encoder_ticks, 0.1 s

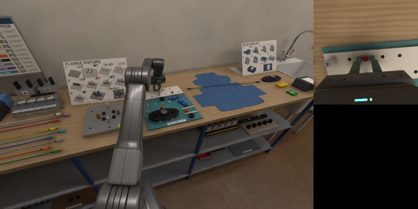R joints 30 70 25 4 74 -21, 714 -441 45, 20 -3 -98, -17 -99 0, 30. Torso joints 454. Camera -90 -41 627, 69 -34 -63, -45 -89 0
2395,2844,2327,2099,2894,1803,30,454

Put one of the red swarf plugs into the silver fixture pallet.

2395,2844,2332,2099,2889,1803,30,454
